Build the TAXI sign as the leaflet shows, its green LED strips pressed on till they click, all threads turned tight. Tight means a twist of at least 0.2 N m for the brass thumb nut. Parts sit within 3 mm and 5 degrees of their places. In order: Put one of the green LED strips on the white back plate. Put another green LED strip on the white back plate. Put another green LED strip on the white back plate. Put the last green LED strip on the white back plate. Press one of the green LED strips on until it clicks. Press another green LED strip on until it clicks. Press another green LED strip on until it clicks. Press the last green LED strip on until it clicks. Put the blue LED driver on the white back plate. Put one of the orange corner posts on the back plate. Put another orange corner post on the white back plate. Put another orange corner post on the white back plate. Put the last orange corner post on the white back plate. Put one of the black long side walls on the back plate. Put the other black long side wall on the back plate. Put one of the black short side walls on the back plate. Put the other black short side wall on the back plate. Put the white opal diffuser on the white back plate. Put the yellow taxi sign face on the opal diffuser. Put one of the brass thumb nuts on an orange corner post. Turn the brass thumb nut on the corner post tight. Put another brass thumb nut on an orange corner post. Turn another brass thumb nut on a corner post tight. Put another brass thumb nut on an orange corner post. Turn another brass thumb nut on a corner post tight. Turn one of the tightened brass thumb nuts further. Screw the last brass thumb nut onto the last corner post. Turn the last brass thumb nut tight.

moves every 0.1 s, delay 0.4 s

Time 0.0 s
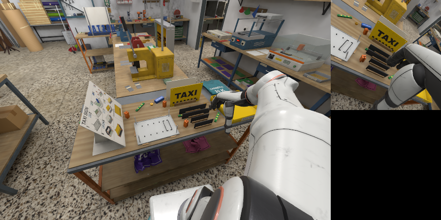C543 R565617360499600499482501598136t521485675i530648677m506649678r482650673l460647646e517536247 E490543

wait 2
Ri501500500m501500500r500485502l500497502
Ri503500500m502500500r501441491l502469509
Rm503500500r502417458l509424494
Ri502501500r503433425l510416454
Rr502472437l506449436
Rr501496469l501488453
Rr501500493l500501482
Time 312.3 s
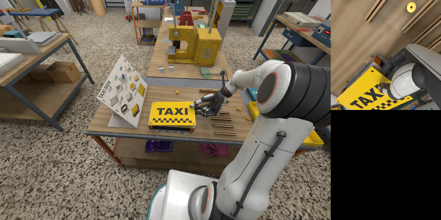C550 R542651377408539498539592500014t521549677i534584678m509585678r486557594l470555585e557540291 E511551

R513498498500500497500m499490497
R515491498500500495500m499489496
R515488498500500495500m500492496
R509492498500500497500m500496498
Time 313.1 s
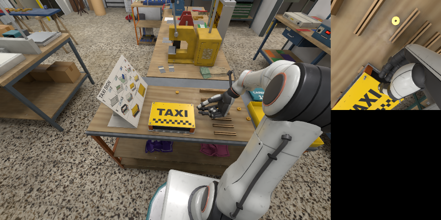C550 R553651375411546501546589498013t521549677i533583678m509585678r486557594l470555585e559539288 E511551

R498486501502498496500
R496475505504495493500t500498500i500503500m500503500
R492475511505492490500t500492500i500509500m500509500
R488481518506491487500t500490500i500511500m500511500
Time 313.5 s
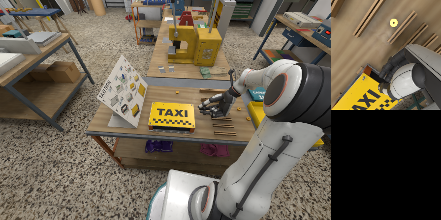C550 R554651375412547501547588498012t521549677i533583678m509583678r486557594l470555585e558539288 E511551

R484491524506490486500
R483499528507490486500
R482506528507491487500
R481507529507491486500
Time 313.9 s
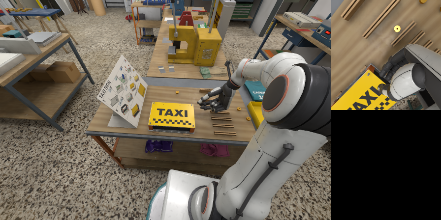C550 R552642379418557497557582508023t521544677i533589678m509589678r486557594l470555585e554537284 E511551

R481508529507491486500
R481509529507491486500
R481509529508491486500
R480509530508490486500
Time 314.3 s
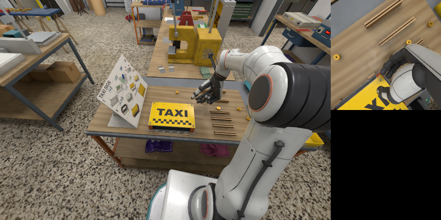C550 R545643391433574492570566525034t521539677i533594678m509595678r486557594l470555585e549537287 E511551

R480509529508490486500
R480509529508491486500
R481510528508491486500
R481510527507491486500
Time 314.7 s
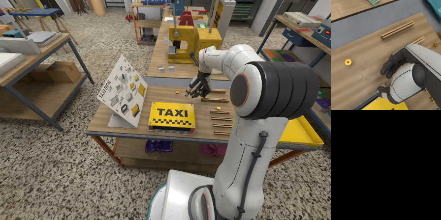C550 R538648404452587491578547542034t521539677i533594678m509595678r486557594l470555585e544540293 E511551

R481510527507491486500
R482511528508490486500
R483515526508490486500
R484519523507491487500
